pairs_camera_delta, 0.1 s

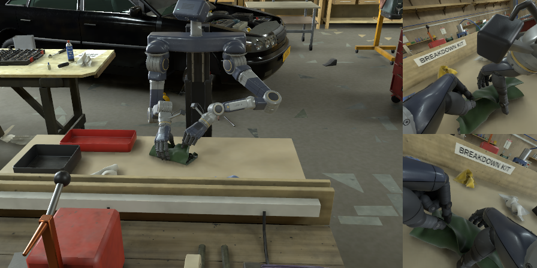R -148 96 1920, 28 93 26, -32 34 -88, 89, tips 10 -12 123, 21 93 125, 3 93 125, -13 92 121, -27 94 107. L -84 58 1899, -44 83 34, 47 -12 88, 0, tips 14 -40 125, 17 -51 126, 6 -45 63, -10 -43 56, -22 -42 51. Base. Camera 1744, -1 -90 -43

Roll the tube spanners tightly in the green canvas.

R: position x=+5 y=+1 z=-1 thumb thumb_x=+0 thumb_y=+0 thumb_z=+0 index index_x=+0 index_y=+0 index_z=+0 middle middle_x=+0 middle_y=+0 middle_z=+0 ring ring_x=+0 ring_y=+0 ring_z=+0 little little_x=+0 little_y=+0 little_z=+0 | L: position x=+0 y=+0 z=+0 thumb thumb_x=+6 thumb_y=-37 thumb_z=-20 index index_x=+7 index_y=+35 index_z=-21 middle middle_x=+0 middle_y=+0 middle_z=+0 ring ring_x=+0 ring_y=+0 ring_z=+0 little little_x=+0 little_y=+1 little_z=+1
